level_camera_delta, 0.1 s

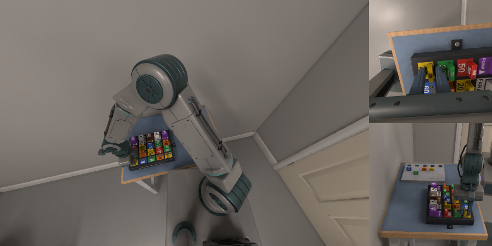R -278 656 227, 0 100 0, -23 0 97, 20. Camera 710, 0 81 59, 100 0 0

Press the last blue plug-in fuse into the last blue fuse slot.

R500485500
